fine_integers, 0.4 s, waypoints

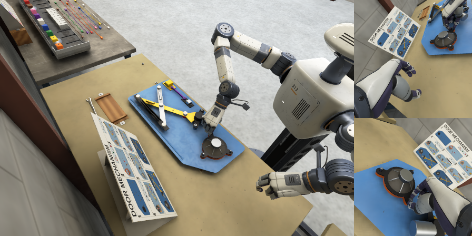R 490 -42 54, 5 4 -100, 78 62 6, 2, tips 15 34 124, 16 58 125, 7 44 72, -10 40 64, -21 39 58. L 421 299 162, 0 -1 -100, -91 42 0, 47, tips 15 -16 124, 24 -78 125, 6 -78 125, -10 -41 66, -21 -39 60. Base. Camera 837 440 826, -21 -60 -77, -97 25 6
49014,-4187,5399,13538,28040,901,156,1498,3441,12428,1582,5813,12508,663,4380,7222,-991,4005,6417,-2114,3924,5816,42142,29902,16211,16831,-26485,73,4651,1535,-1609,12440,2389,-7761,12526,633,-7759,12528,-976,-4064,6580,-2111,-3879,5996,0,0,0

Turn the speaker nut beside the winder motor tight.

49018,-4167,5398,13579,28018,964,0,1596,4964,11939,1815,4391,12036,663,4383,6827,-988,3998,6025,-2096,3928,5442,42135,29902,16217,16743,-26527,96,4718,1540,-1619,12442,2388,-7751,12527,625,-7844,12524,-979,-4070,6581,-2086,-3872,5998,-15,33,-5
